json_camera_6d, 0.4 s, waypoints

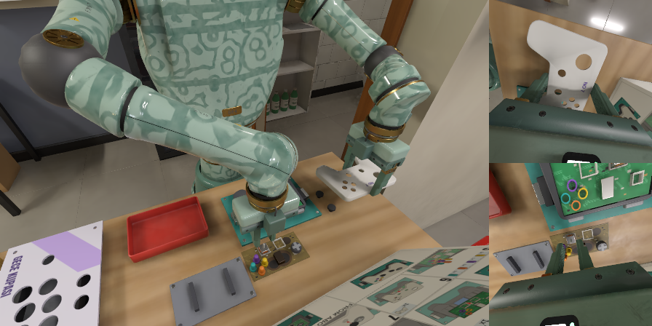R 39 152 482, 2 76 65, 93 -26 28, 24. L 273 34 551, 1 76 65, 39 60 -70, 79. Base. Camera 1302, -2 -76 -65
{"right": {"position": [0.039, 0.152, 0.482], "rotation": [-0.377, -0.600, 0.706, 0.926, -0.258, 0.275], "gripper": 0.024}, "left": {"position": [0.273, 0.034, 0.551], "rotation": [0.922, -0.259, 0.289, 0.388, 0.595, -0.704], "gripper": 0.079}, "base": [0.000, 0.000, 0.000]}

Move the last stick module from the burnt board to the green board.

{"right": {"position": [0.040, 0.178, 0.507], "rotation": [-0.384, -0.594, 0.707, 0.923, -0.267, 0.277], "gripper": 0.024}, "left": {"position": [0.273, 0.034, 0.551], "rotation": [0.921, -0.259, 0.290, 0.389, 0.594, -0.705], "gripper": 0.069}, "base": [0.000, 0.000, 0.000]}
